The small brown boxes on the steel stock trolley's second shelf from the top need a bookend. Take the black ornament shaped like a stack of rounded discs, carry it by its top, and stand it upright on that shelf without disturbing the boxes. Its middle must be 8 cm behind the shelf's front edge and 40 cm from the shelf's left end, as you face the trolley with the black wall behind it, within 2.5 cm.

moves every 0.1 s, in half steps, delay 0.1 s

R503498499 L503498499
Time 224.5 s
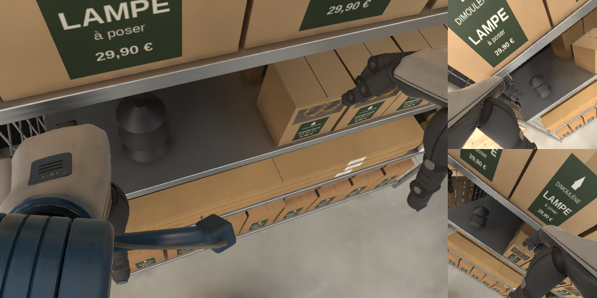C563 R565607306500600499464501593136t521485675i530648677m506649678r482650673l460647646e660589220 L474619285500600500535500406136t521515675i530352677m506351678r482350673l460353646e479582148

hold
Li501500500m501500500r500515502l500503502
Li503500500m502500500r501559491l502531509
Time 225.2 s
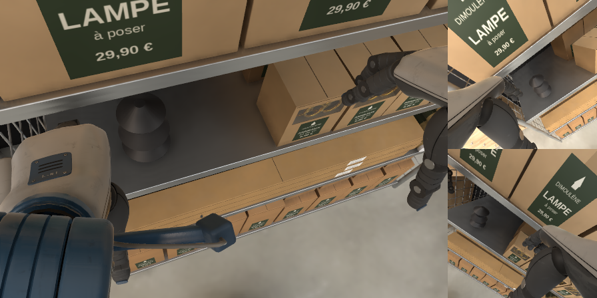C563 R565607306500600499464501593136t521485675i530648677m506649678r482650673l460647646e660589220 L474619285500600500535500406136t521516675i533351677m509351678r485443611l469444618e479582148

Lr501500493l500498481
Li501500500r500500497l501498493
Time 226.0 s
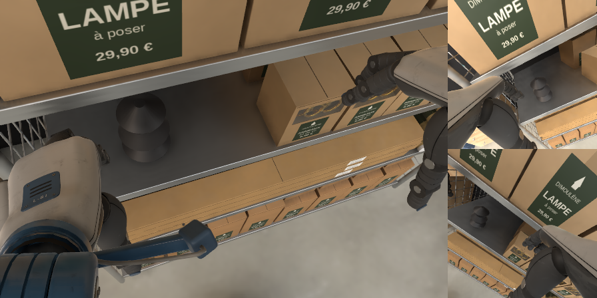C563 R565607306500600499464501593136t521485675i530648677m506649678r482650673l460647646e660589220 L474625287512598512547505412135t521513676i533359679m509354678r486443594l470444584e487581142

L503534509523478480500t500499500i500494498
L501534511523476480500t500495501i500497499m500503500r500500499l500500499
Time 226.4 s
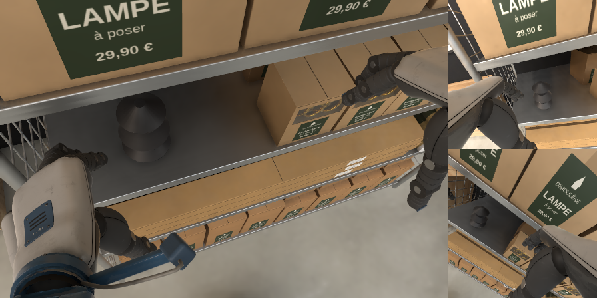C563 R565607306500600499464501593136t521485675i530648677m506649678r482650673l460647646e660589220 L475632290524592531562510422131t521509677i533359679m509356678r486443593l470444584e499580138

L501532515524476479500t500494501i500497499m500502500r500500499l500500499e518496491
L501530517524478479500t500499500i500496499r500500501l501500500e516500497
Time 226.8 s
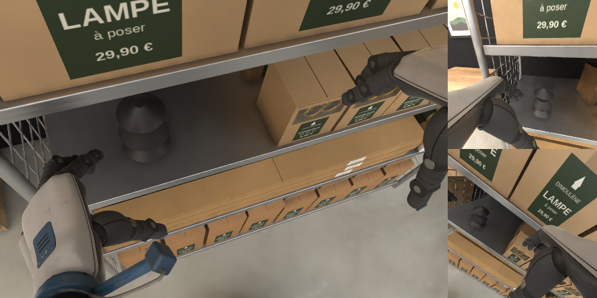C563 R565607306500600499464501593136t521485675i530648677m506649678r482650673l460647646e660589220 L475639295532580550575511435129t521507677i534356678m509358678r486443594l470445584e502580137

L501528522522476478500i500504500m500502500
L503526524523476480500i500502500m500502500
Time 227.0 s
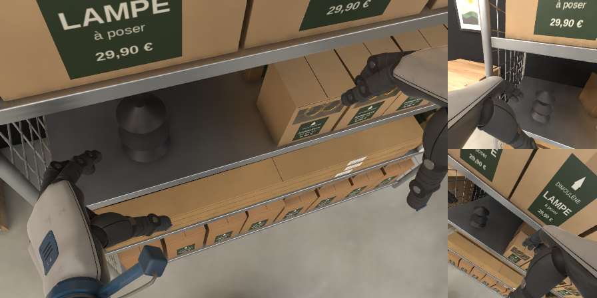C563 R565607306500600499464501593136t521485675i530648677m506649678r482650673l460647646e660589220 L475642298534573559582508443127t522507677i534359678m509359678r486443594l470445585e506580138

L501524523522476480500i500503500m500502500
L501524523522478480500i500499500m500501500
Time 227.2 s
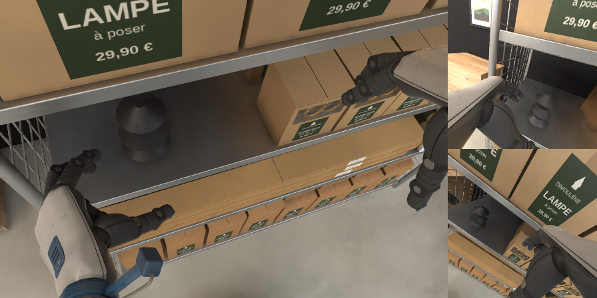C563 R565607306500600499464501593136t521485675i530648677m506649678r482650673l460647646e660589220 L475644301534565568587507450125t521506677i533361678m509360678r486443594l470445585e511582141

L501520522519480481500t500494501i500504500m500505500r500500498l500499499
L501516517515484486500t500498500i500502500m500502500r500500499l500499500
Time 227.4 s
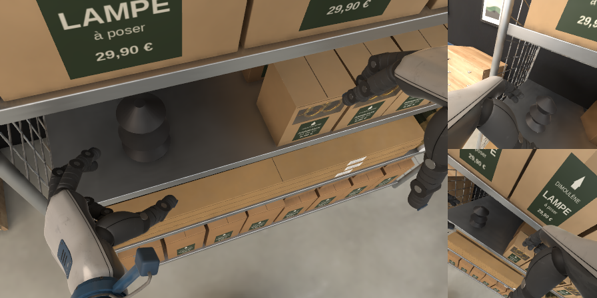C563 R565607307500600499464501593136t521485675i530648677m506649678r482650673l460647646e660589220 L475647304534556575590503457125t521507677i534360678m509361678r486443594l470445584e516583144

L499508508509490491500t500496500m500502500
Lt500501499m500499500r500500501l500500501
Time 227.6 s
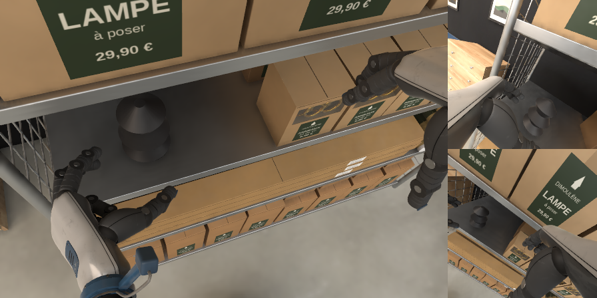C563 R565607307500600499464501593136t521485675i530648677m506649678r482650673l460647646e660589220 L475648307532551580593501462119t521504677i533364678m509364678r486443593l470444584e520585147

L501498498500498500500
hold
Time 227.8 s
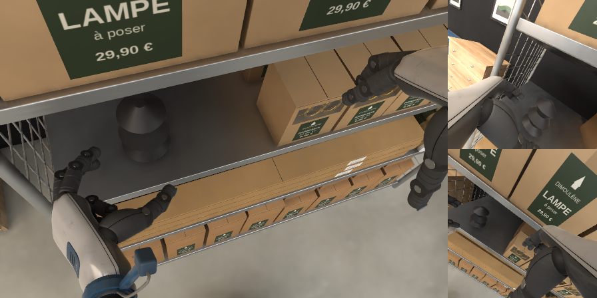C563 R565607307500600499464501593136t521485675i530648677m506649678r482650673l460647646e660589220 L475648307532550581593500463119t521503677i533363678m509364678r486443593l470444585e520585148

hold
L499500515503500499500
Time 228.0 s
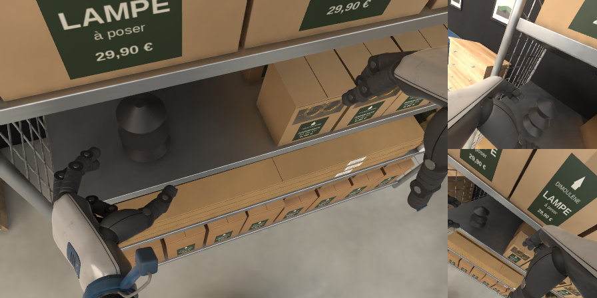C563 R565607306500600499464501593136t521485675i530648677m506649678r482650673l460647646e660589220 L475648307532550581593500463120t521504676i533363678m509363678r486443594l470444585e521585148

L498504537507500498500
L499508559509500497500
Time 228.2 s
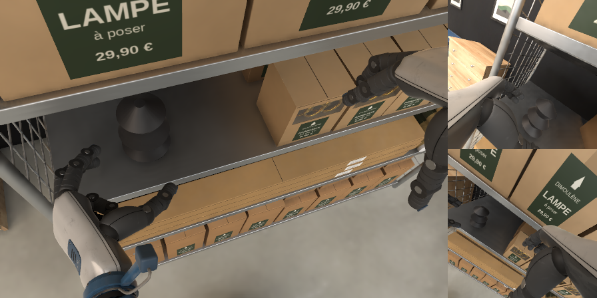C563 R565607306500600499464501593136t521485675i530648677m506649678r482650673l460647646e660589220 L475648309532549581593500463120t521504676i533363678m509363678r486443594l470444585e521585149

L499510571512498496500
L500510576513498494500
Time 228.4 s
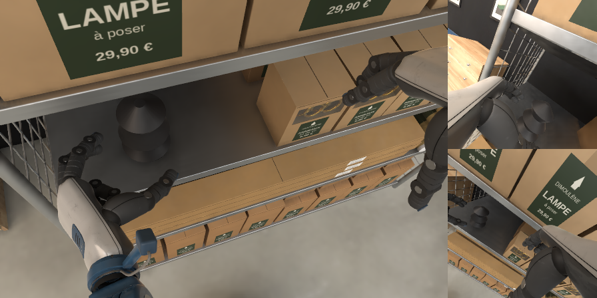C563 R565607306500600499464501593136t521485675i530648677m506649678r482650673l460647646e660589220 L474649316533545583593500464120t521504676i533363678m509363678r486443594l470444585e519588154

L502508575512500496500t500498500
L504506565511500497500t500496500i500504500m500504500
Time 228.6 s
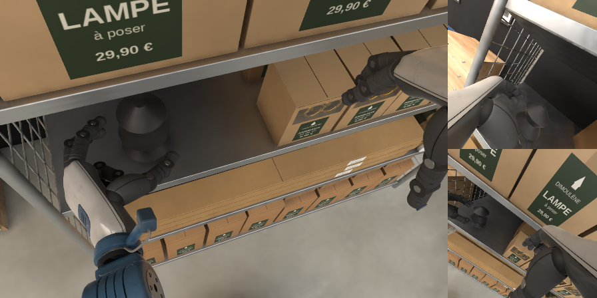C563 R565607307500600499464501593136t521485675i530648677m506649678r482650673l460647646e660589220 L474650325533540586593500464120t521504676i533363678m509363678r486443594l470444585e516591162

R502498494 L506504551508498496500t500495501i500502500m500502500l501500499
L507502536505498497500t500488501i500505500m500506500r500500497l501500497
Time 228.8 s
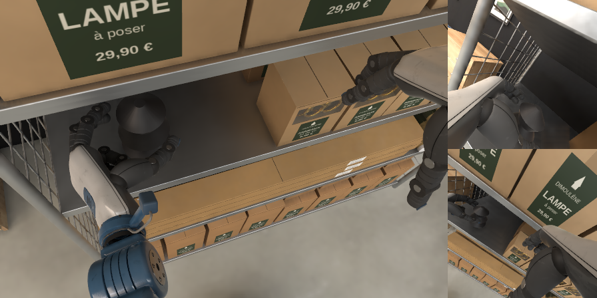C563 R565607307500600499464501593136t521485675i530648677m506649678r482650673l460647646e660589220 L475651332534535587593500464115t521501676i533365678m509365678r486443594l470444585e513593168

L509498524t500496500i500502500m500502500r499500500l501500500
L504498512t500499499i500505500m500505500r500500501l500500501
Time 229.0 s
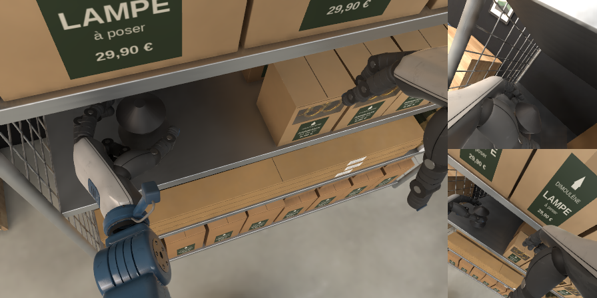C563 R565607306500600499464501593136t521485675i530648677m506649678r482650673l460647646e660589220 L475651336534534588593500464105t522494677i533368678m509368678r486443592l470444583e513594173

Lt500496500i500504500m500504500r500500501l500500501
L501498498t500485501i500508501m500509500r500500496l500500497
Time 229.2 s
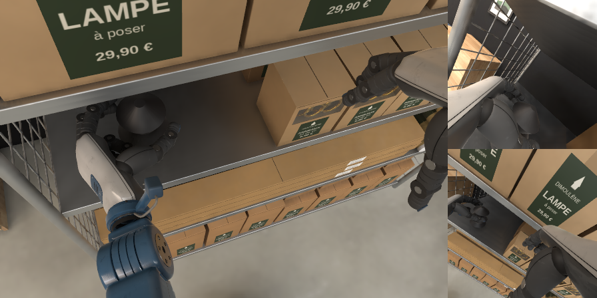C563 R565607306500600499464501593136t521485675i530648677m506649678r482650673l460647646e660589219 L476651337533534588593500464104t522495676i533370678m509370678r486443594l470444584e513594174

Lt500501500i501500500m501500500r500500501l501500500
Lm500498500r500500502l500500501
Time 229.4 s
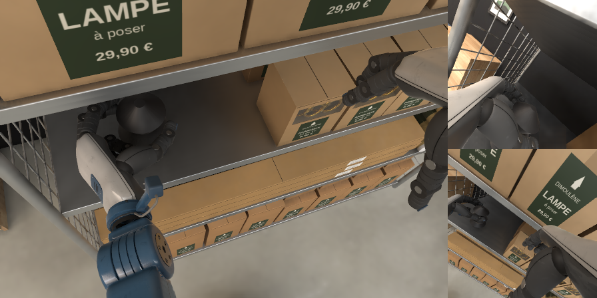C563 R565607306500600499464501593136t521485675i530648677m506649678r482650673l460647646e660589220 L476651337533534588593500464090t522486677i533374679m509375678r486443591l470444583e514594174

Li500497499
Lm500499500l500500501
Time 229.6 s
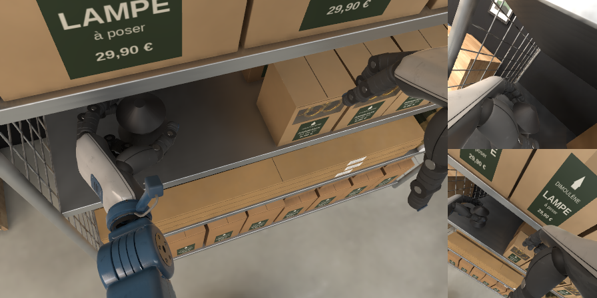C563 R565607306500600499464501593136t521485675i530648677m506649678r482650673l460647646e660589220 L476651337533534588593500464101t521494677i534371678m509372678r486443594l470444584e514594175

L502496494
Lt500501500
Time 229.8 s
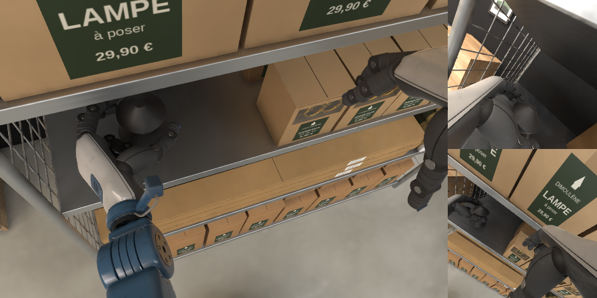C563 R565607306500600499464501593136t521485675i530648677m506649678r482650673l460647646e660589220 L476651337533534588593500464102t521495677i534371678m509372678r486443594l469444585e514594175

hold
hold
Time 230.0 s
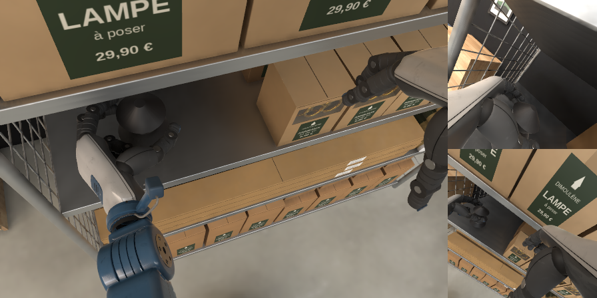C563 R565607306500600499464501593136t521485675i530648677m506649678r482650673l460647646e660589220 L476651337533534588593500464103t521496677i534371678m509372678r486443594l469444585e514594174

Lt500498500i500504500m500502500
Lt500495500i500506500m500505500
Lt500495500i500506500m500505500
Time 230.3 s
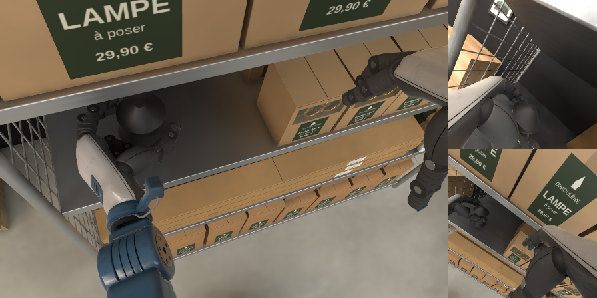C563 R565607306500600499464501593136t521485675i530648677m506649678r482650673l460647646e660589220 L476651337533534588593500464100t521495677i534374678m509373678r486443594l469444585e514594174

Lt500495500i500506500m500505500
Lt500495500i500501500m500505500
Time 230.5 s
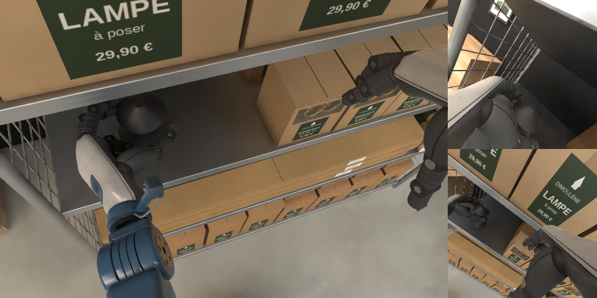C563 R565607306500600499464501593136t521485675i530648677m506649678r482650673l460647646e660589220 L476651337533534588593500464093t522491677i534377678m509377678r486443594l469444585e514594174

L501498498t500495500m500505500
Lt500496500m500505500
